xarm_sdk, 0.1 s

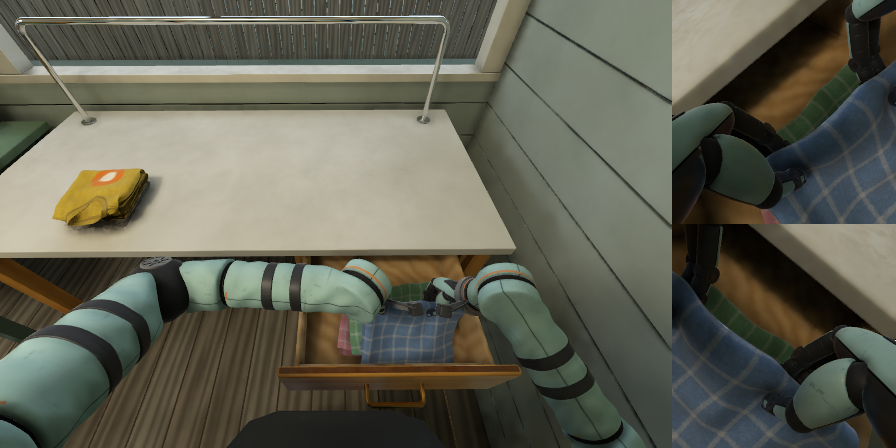R 368 -199 801, -25 20 -95, 97 4 -25, 0, tips 14 36 103, 19 49 105, 3 49 105. L 369 -95 808, -26 -22 -94, -97 8 24, 0, tips 15 -36 102, 18 -49 105, 3 -50 104. Base. Head 0 43. Camera 140 -1 1364, 64 0 -77, 0 -100 0
right.set_servo_cartesian([368.0, -199.2, 801.0, -165.5, -11.8, 89.3])
right.set_gripper_position(4)
right.move_thumb(14.4, 35.9, 102.5)
right.move_index(18.8, 48.8, 104.7)
right.move_middle(3.1, 49.1, 104.8)
left.set_servo_cartesian([369.0, -94.7, 807.6, 165.5, -13.5, -91.5])
left.set_gripper_position(4)
left.move_thumb(14.6, -36.5, 102.3)
left.move_index(18.0, -49.2, 104.7)
left.move_middle(3.1, -49.7, 104.2)
base.move(0.0, 0.0, 0.0)
head.move(0.0, 43.1)

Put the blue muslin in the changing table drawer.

right.set_servo_cartesian([385.5, -198.9, 785.3, -168.5, -11.9, 89.9])
right.set_gripper_position(0)
right.move_thumb(15.4, 49.9, 96.4)
right.move_index(17.4, 37.1, 99.8)
right.move_middle(3.5, 43.5, 102.3)
left.set_servo_cartesian([386.5, -94.5, 791.9, 168.5, -13.9, -92.2])
left.set_gripper_position(0)
left.move_thumb(14.7, -48.8, 96.9)
left.move_index(16.8, -37.7, 99.9)
left.move_middle(3.5, -45.8, 102.6)
head.move(-0.1, 43.1)
